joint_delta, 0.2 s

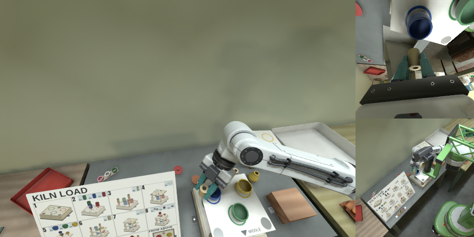R joints 75 63 -102 133 86 -82 -54, 659 30 992, -19 46 -87, -92 -39 0, 29. Torso joints 547. Base. Camera 522 169 1476, 71 -23 -67, -31 -95 0

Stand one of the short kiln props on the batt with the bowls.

R519517465541514485432494 T501 B500500500
